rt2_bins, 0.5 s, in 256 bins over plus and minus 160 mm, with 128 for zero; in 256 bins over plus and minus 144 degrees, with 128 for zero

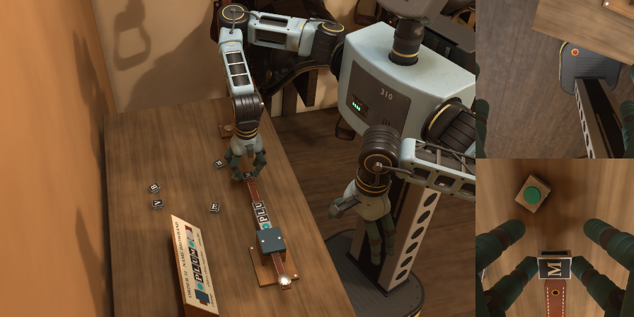R 385 -175 69, 0 0 -100, -94 34 0, 44, tips 19 -30 131, 19 30 131, -19 20 134, -19 -21 134. L 400 261 269, 0 0 -100, 0 -100 0, 112, tips 19 66 131, 19 -66 131, -19 -66 131, -19 66 131. Base. Camera 924 654 1071, -38 -61 -70, -84 54 -1

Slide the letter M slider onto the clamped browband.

0 145 173 128 128 128 128 155 128 128 128 128 128 128 128 128 128 128 128 128 128 128 128 128 128 128 0 128 128 128 128 128 128 128 128 128 128 128 128 128 128 128
